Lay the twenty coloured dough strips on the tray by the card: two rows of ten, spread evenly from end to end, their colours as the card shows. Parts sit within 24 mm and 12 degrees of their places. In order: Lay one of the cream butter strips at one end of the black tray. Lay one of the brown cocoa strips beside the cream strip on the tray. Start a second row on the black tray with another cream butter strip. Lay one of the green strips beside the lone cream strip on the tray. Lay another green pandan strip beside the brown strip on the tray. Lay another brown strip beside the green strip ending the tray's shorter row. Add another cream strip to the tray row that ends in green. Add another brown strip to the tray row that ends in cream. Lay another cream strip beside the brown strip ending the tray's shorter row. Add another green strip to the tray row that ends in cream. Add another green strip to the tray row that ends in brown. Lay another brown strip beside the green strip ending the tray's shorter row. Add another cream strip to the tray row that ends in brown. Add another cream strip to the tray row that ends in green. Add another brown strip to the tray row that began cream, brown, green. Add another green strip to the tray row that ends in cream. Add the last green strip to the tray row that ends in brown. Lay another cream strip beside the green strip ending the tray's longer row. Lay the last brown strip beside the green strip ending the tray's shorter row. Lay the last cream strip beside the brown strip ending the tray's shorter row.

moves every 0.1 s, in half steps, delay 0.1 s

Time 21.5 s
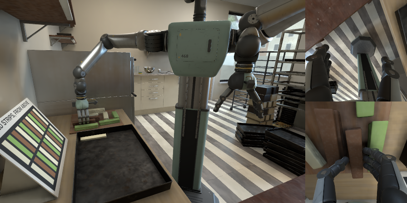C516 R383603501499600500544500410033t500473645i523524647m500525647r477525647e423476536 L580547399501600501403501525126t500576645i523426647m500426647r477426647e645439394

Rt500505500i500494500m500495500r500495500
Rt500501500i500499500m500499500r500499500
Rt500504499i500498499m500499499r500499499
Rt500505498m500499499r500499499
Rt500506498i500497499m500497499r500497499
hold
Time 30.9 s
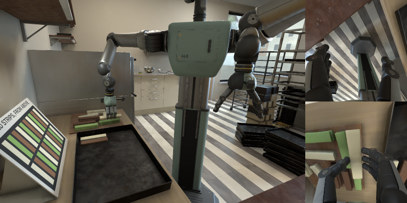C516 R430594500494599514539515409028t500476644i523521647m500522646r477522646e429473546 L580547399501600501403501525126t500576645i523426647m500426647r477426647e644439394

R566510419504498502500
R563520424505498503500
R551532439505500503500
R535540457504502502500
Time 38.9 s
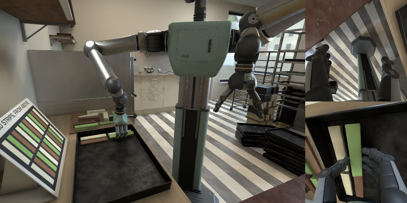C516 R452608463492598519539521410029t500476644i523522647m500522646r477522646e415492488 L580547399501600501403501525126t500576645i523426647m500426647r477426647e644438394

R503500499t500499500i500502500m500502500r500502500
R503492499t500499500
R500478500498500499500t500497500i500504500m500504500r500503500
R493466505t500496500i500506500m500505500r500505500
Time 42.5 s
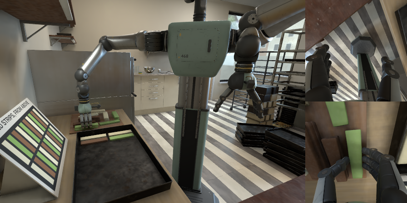C516 R392606491500600500540500408030t500475645i523522647m500522647r477522647e422479534 L580547399501600501403501525126t500576645i523426647m500426647r477426647e645439394

R507472490502500501500t500504499i500497499r500497499
R523464467505500503500
R540462439507500504500
R551472422507500504500
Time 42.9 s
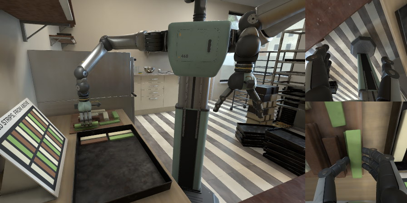C516 R394601487499600502540502408029t500475645i523521646m500521647r477521646e422479535 L580547399501600501403501525126t500576645i523426647m500426647r477426647e645439394

R554484415507500504500
R555492414509500505500
R555496414510500503500
R554498415510500503500
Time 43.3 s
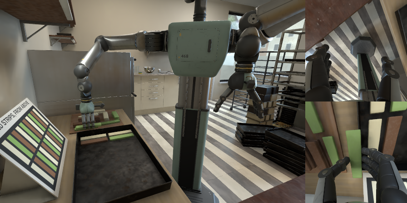C516 R405597469496600508540509409028t500475645i523521646m500521647r477521646e417481522 L580547399501600501403501525126t500576645i523426647m500426647r477426647e644439394

R557500414509500505500
R557506414507500504500
R552512419507500504500e499514383
R543522432507500504500
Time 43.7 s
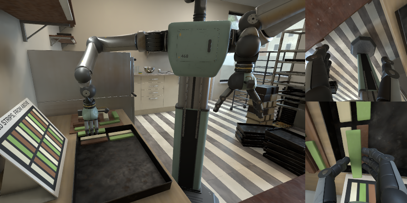C516 R418598448493599515540516410028t500476645i523521646m500521647r477521646e414485493 L580547399501600501403501525126t500576645i523426647m500426647r477426647e644438394

R533528447505500503500
R523528473504500502500
R509520491t500504499i500498500m500498499r500498500
R502510501500500500500
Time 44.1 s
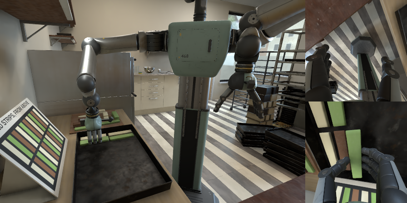C516 R424604438491598519539521410028t500476645i523521646m500521647r477521646e415488481 L580547399501600501403501525126t500576645i523426647m500426647r477426647e644438394

hold
hold
R502498501
R502500501t500503499
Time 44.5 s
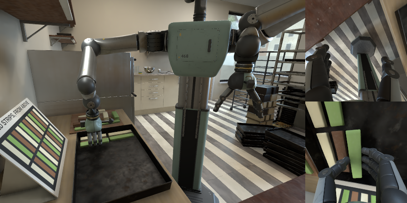C516 R424605438491598519539521410028t500476645i523521647m500521646r477521647e416489480 L580547399501600501403501525126t500576645i523426647m500426647r477426647e644438394

R501510498t500501500i500499500m500499500r500499500
R499518497t500499500i500501500m500501500r500501500
R501516498
R503508499t500499500i500502500m500501500r500502500
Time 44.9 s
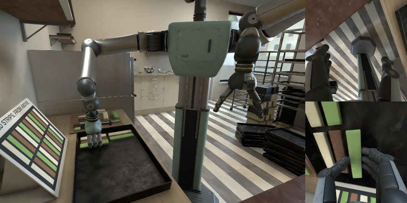C516 R424608437491598519539521410028t500475645i523521647m500521646r477521647e416490479 L580547399501600501403501525126t500576645i523426647m500426647r477426647e644438394

R504498500t500499500m500502500
R504492500t500497500i500504500m500503500r500504500
R502478501t500494500i500507500m500506500r500508500
R499464506498502499500t500495500r500506500
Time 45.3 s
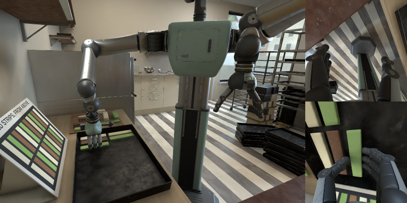C516 R424608437491598519539521410033t500473645i523524647m500524647r477524647e416490479 L580547399501600501403501525126t500576645i523426647m500426647r477426647e644438394

R489450530496502498500t500497500i500504500m500504500
R476440557495502497500
R466452577495502497500
R460470592495502497500
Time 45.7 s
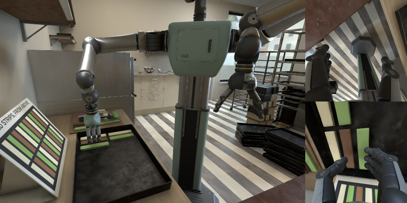C516 R421599443493598517538518409041t500470645i523529647m500528647r477529647e414485490 L580547399501600501403501525126t500576645i523426647m500426647r477426647e644438394

R457484597493502496500
R456492596492502498500
R456496596494502499500
R456498596495502497500e530492596
